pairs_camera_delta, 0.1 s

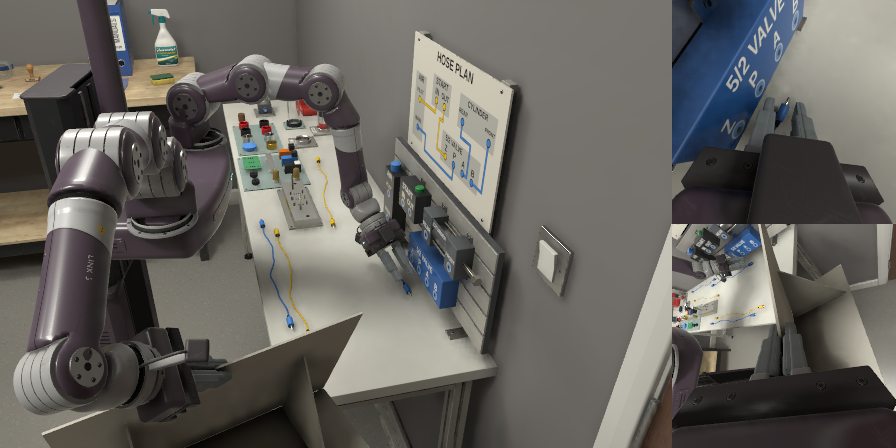R -154 192 730, 47 22 85, 38 82 -42, 7. L 160 117 1361, 49 86 -15, -85 43 -32, 24. Base. Camera 847, 0 -86 -51

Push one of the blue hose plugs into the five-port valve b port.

R: position x=-1 y=-1 z=+0 rotation rx=+0.2 ry=+0.0 rz=+0.0 grip=-7 | L: position x=+4 y=+16 z=+5 rotation rx=+0.1 ry=-0.2 rz=-0.6
